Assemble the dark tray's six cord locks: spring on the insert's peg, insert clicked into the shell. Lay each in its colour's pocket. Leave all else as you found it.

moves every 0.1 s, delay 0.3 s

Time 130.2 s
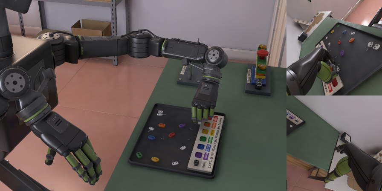C531 R461643421500600500594500466096t515488623i521606624m504606625r487607622l472604602e384626384 L546690534499600497542504591000t517463607i519444608m507457574r490460566l479461559e496645591

hold
L494504501500498500500t500501500i500499501
L489509501500497500500
L492509501i500499500
L497506500
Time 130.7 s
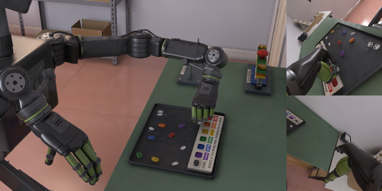C531 R461643421500600500594500466096t515488623i521606624m504606625r487607622l472604602e384626384 L546690534499600497542504591000t517463607i519444608m507457574r490460566l479461559e495646592

L499504500
L499502500e499499501
Le501497500
L499499501
hold
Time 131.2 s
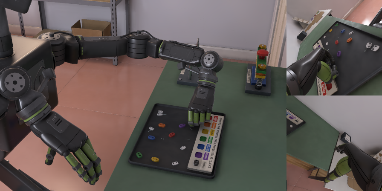C531 R461643421500600500594500466096t515488623i521606624m504606625r487607622l472604602e384626384 L543694534499600497539503592000t517464607i519443608m507457574r490460566l479461559e494647595

hold
hold
L500498500
L500497500
hold
L499500500
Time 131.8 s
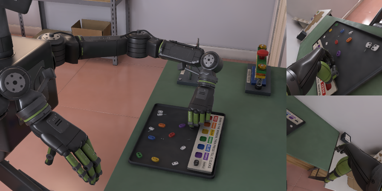C531 R461643421500600500594500466096t515488623i521606624m504606625r487607622l472604602e385627384 L543694534499600497539503592000t517464607i519443608m507457574r490460566l479461559e494647595

hold
hold
hold
Lt500495500i500505500
hold
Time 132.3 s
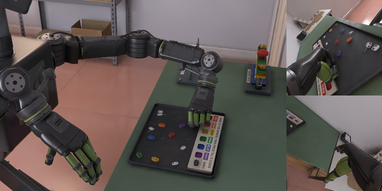C531 R461643421500600500594500466096t515488623i521606624m504606625r487607622l472604602e385627384 L543694534499600497539503592000t517464607i519443608m507457574r490460566l479461559e494647594

hold
Lt500496500i500503500
Lt501499498i501502498m500500499
Lm500500497r500499498l500500498
Lt501497498i501503498r500500497
Lt500497499m500500497l500500497
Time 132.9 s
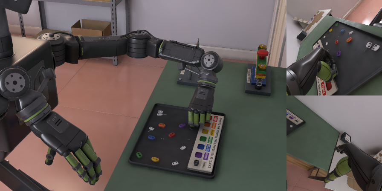C531 R461643421500600500594500466096t515488623i521606624m504606625r487607622l472604602e385627384 L543694534499600497539504592000t517460607i519447608m507457574r490460566l479461559e494647594

Lm500500497r500500497
Ll500499498
L499498501m500500498
L499497501r499499499
L500495500
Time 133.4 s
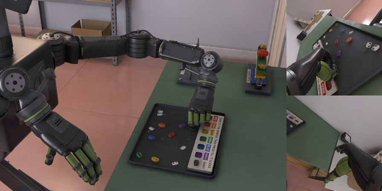C531 R461643421500600500594500466096t515488623i521606624m504606625r487607622l472604602e385627384 L543694534499600497539503592000t517459606i520448607m507456569r491460561l479461556e494647594

L500494500
L498494503500495500500t500499499
L495496507500488500500t500501500i499499500m500500502r500500502l500500502
L492499510500487499500t500503500i499497500m499500505
L491501511t500503500i499496500m500500502
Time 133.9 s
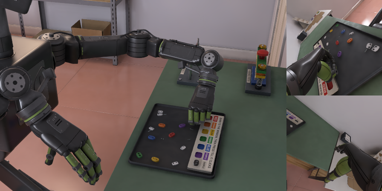C531 R461643420500600500594500466096t515488623i521606624m504606625r487607622l472604602e385627384 L543692534499600497537503593000t517459606i520448607m507456568r490459561l478460555e494646596

L493503508m500500502r500500502l500500502
L497504504m500500502r500500502
L499503501r500500502
Lr500500502
Ll501501501
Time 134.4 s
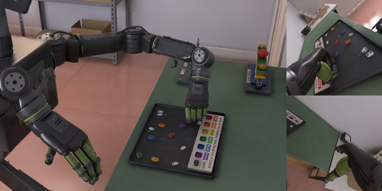C531 R461643421500600500594500466096t515488623i521606624m504606625r487607622l472604602e385627384 L540693538500600497526503597000t517462606i519444607m507457572r490459564l478460558e490647604

L499499500
hold
hold
hold
hold
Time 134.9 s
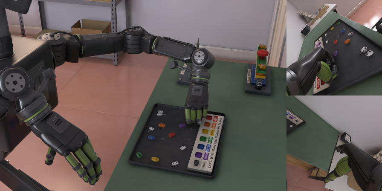C531 R461643421500600500594500466096t515488623i521606624m504606625r487607622l472604602e385627384 L540694538500600497526503596000t517463606i519443607m506457574r490459566l479461559e490647604

hold
hold
hold
hold
L499500500
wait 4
L499499501
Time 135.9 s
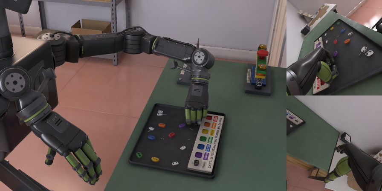C531 R461643421500600500594500466096t515488623i521606624m504606625r487607622l472604602e385627384 L540694538500600497526503596000t517463606i519443607m506457574r490459566l479461559e490647604

hold
hold
L499500500
hold
hold
hold
Li500500501
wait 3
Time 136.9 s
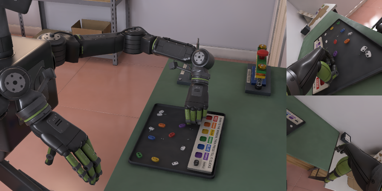C531 R461643421500600500594500466096t515488623i521606624m504606625r487607622l472604602e385627384 L540694538500600497526503596000t517463606i519443607m506457574r490459566l479461559e490647604

hold
hold
hold
hold
hold
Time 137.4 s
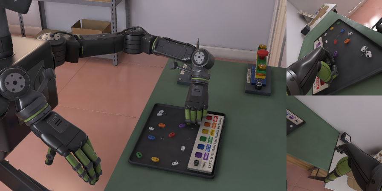C531 R461643421500600500594500466096t515488623i521606624m504606625r487607622l472604602e385627384 L540694538500600497526503596000t517463606i519444608m506457574r490459566l479461559e490647604

Li499499500
hold
Li499499501
hold
hold
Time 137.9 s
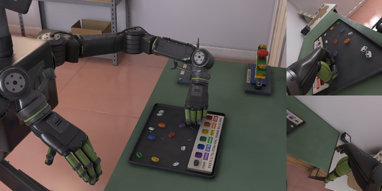C531 R461643421500600500594500466096t515488623i521606624m504606625r487607622l472604602e385627384 L540694538500600497526503596000t517463606i519444608m506457574r490459566l479461559e490647604

hold
hold
hold
hold
hold
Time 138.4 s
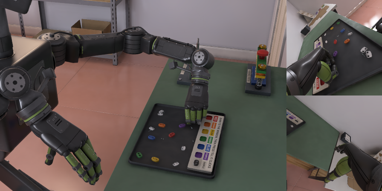C531 R461643421500600500594500466096t515488623i521606624m504606625r487607622l472604602e385627384 L540694538500600497526503596000t517463606i518444608m506457574r490459566l479461559e490647604

hold
hold
hold
hold
Li499498500
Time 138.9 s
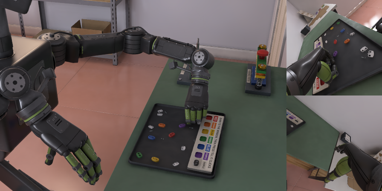C531 R461643421500600500594500466096t515488623i521606624m504606625r487607622l472604602e385627384 L540694538500600497526503596000t517463606i518444608m506457574r490459566l479461559e490647604

hold
hold
hold
Li499499501
hold
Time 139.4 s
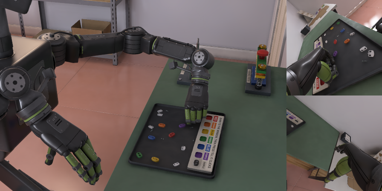C531 R461643421500600500594500466096t515488623i521606624m504606625r487607622l472604602e385627384 L540694538500600497526503596000t517463606i518443607m506457574r490459566l479461559e490647604

Lt500498499i500501500
Lt500500501
Li500501500
Lt500501501
Li500500501
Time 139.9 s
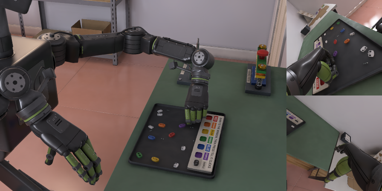C531 R461643421500600500594500466096t515488623i521606624m504606625r487607622l472604602e385627384 L540694538500600497526503596000t517462606i518443608m506457574r490459566l479461559e490647604

hold
Lt500501500
hold
hold
hold
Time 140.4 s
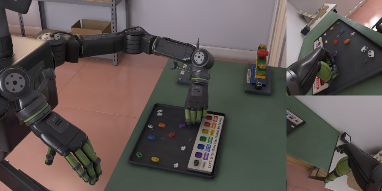C531 R461643421500600500594500466096t515488623i521606624m504606625r487607622l472604602e385627384 L540694538500600497526503596000t517463607i519443608m506457574r490459566l479461559e490647604

hold
hold
hold
L500498501
L500496501
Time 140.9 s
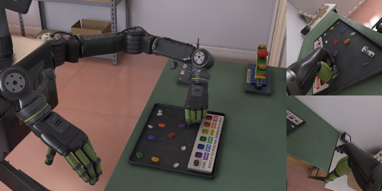C531 R461643421500600500594500466096t515488623i521606624m504606625r487607622l472604602e385627384 L540694538500600497526503596000t517463607i519443608m506457574r490459566l479461559e490647604

L499492500
L501488498499501500500
L512487489500509500500
L522488480500516501500
L517493483500513501500
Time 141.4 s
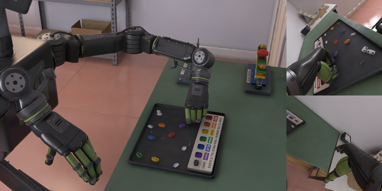C531 R461643421500600500594500466096t515488623i521606624m504606625r487607622l472604602e385627384 L540693538499600497526503596000t517463607i519443609m506457574r490459566l479461559e490646604

L506497493
hold
hold
hold
hold
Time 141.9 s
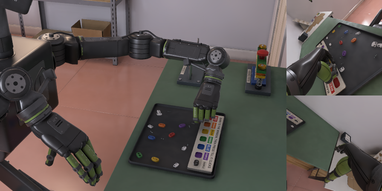C531 R461643420499600500594501466096t515488623i521606624m504606625r487607622l472604602e385627384 L547689532498600497542504591000t517463607i519443609m506457574r490459566l479461559e497645589

hold
hold
hold
hold
hold
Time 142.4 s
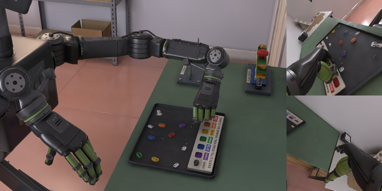C531 R461643421500600500594500466096t515488623i521606624m504606625r487607622l472604602e385627384 L547689532498600497542504591000t517463607i519443609m506457574r490459566l479461559e497645589

hold
hold
hold
hold
hold
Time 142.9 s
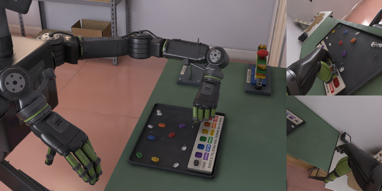C531 R461643421500600500594500466096t515488623i521606624m504606625r487607622l472604602e385627384 L547689532498600497542504591000t517463607i519443609m506457574r490459566l479461559e497645589

hold
hold
hold
hold
hold
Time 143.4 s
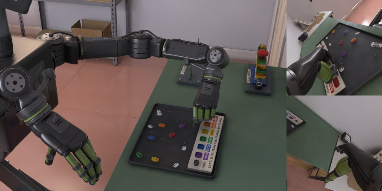C531 R461643421500600500594500466096t515488623i521606624m504606625r487607622l472604602e385627384 L547689532498600497542504591000t517463607i519443609m506457574r490459566l479461559e497645589

hold
hold
hold
hold
hold
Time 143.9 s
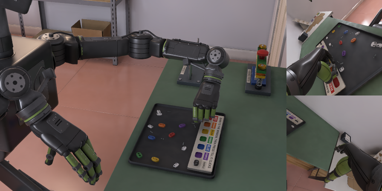C531 R461643421500600500594500466096t515488623i521606624m504606625r487607622l472604602e385627384 L547689532498600497542504591000t517463607i519443609m506457574r490459566l479461559e497645589

hold
hold
hold
hold
hold
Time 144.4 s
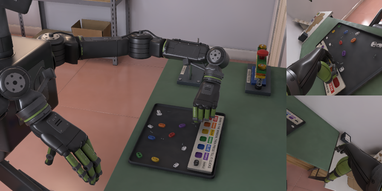C531 R461643421500600500594500466096t515488623i521606624m504606625r487607622l472604602e385627384 L547689532498600497542504591000t517463607i519443609m506457574r490459566l479461559e497645589

hold
hold
hold
hold
hold
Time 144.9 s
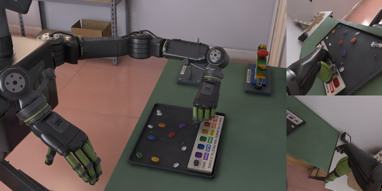C531 R461643421500600500594500466096t515488623i521606624m504606625r487607622l472604602e385627384 L547689532498600497542504591000t517463607i519443609m506457574r490459566l479461559e497645589

hold
hold
hold
hold
hold
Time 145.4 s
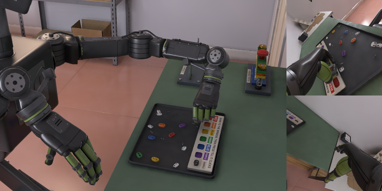C531 R461643421500600500594500466096t515488623i521606624m504606625r487607622l472604602e385627384 L547689532498600497542504591000t517463607i519443609m506457574r490459566l479461559e497645589

hold
hold
hold
hold
hold
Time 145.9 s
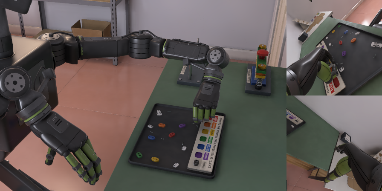C531 R461643421500600500594500466096t515488623i521606624m504606625r487607622l472604602e385627384 L547689532498600497542504591000t517463607i519443609m506457574r490459566l479461559e497645589

hold
hold
hold
hold
hold
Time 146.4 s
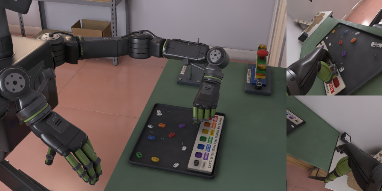C531 R461643421500600500594500466096t515488623i521606624m504606625r487607622l472604602e385627384 L547689532498600497542504591000t517463607i519443609m506457574r490459566l479461559e497645589

hold
hold
hold
hold
hold
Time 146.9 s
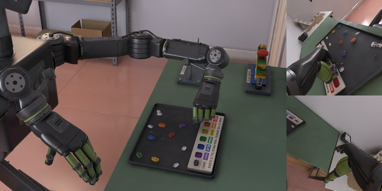C531 R461643421500600500594500466096t515488623i521606624m504606625r487607622l472604602e385627384 L547689532498600497542504591000t517463607i519443609m506457574r490459566l479461559e497645589

hold
hold
hold
hold
hold
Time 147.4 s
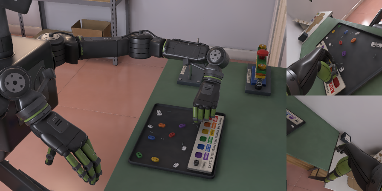C531 R461643421500600500594500466096t515488623i521606624m504606625r487607622l472604602e385627384 L547689532498600497542504591000t517463607i519443609m506457574r490459566l479461559e497645589

hold
hold
hold
hold
hold
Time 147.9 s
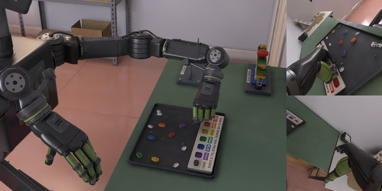C531 R461643421500600500594500466096t515488623i521606624m504606625r487607622l472604602e385627384 L547689532498600497542504591000t517463607i519443609m506457574r490459566l479461559e497645589

hold
hold
hold
hold
hold
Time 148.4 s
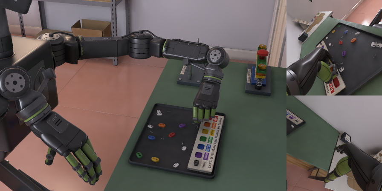C531 R461643421500600500594500466096t515488623i521606624m504606625r487607622l472604602e385627384 L547689532498600497542504591000t517463607i519443609m506457574r490459566l479461559e497645589

hold
hold
hold
hold
hold
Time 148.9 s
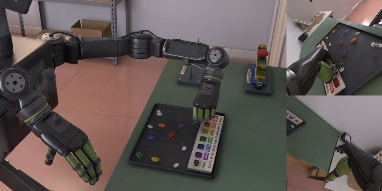C531 R461643421500600500594500466096t515488623i521606624m504606625r487607622l472604602e385627384 L547689532498600497542504591000t517463607i519443609m506457574r490459566l479461559e497645589

hold
hold
hold
hold
hold
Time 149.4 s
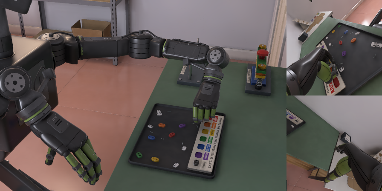C531 R461643421500600500594500466096t515488623i521606624m504606625r487607622l472604602e385627384 L547689532498600497542504591000t517463607i519443609m506457574r490459566l479461559e497645589

hold
hold
L495495490t500502500i499498499
L490491478t500508501i499492499
L485489463
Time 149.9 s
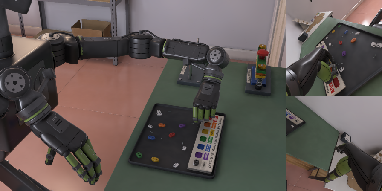C531 R461643421500600500594500466096t515488623i521606624m504606625r487607622l472604602e385627384 L547689532498600497542504591000t517463607i519443609m506457574r490459566l479461559e497645589

L480491454500499499500e504496489
L478498449t500502499e504499485
L479505451e504503481
L483509460499499500500e503503484
L488509473e502503489
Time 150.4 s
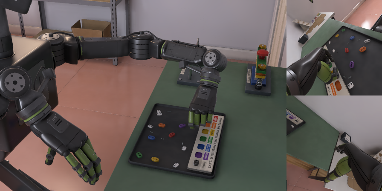C531 R461643421500600500594500466096t515488623i521606624m504606625r487607622l472604602e385626384 L540685515499600497541503591010t517471607i518435608m506457574r490459566l479461559e498644584

L493504487e501504494
L497500496
hold
hold
hold
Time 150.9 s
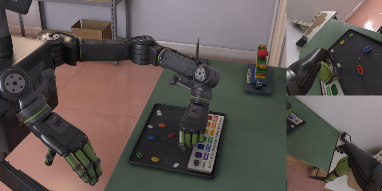C531 R461643420500600500594500466096t515488623i521606624m504606625r487607622l472604602e385626384 L533689499499600497540503592010t517471606i518435608m506457574r490459566l479461559e499646578

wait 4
L500499502
hold
hold
L499499501
hold
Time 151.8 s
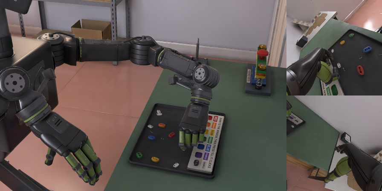C531 R461643420500600500594500466096t515488623i521606624m504606625r487607622l472604602e385627384 L533689500499600497540504592010t517471606i518435608m506457574r490459566l479461559e499646578

L498500501
L495504502
L492509504
L493509503
L497506502
L500503501
L500502501
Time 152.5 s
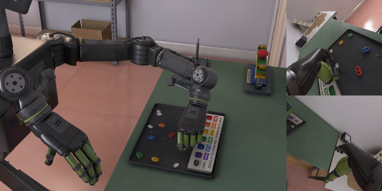C531 R461643420500600500594500466096t515488623i521606624m504606625r487607622l472604602e385627384 L531692501499600497540504592010t517471606i518435608m506457574r490459566l479461559e498648581

L499501500
hold
hold
hold
Lt500495500i500505500
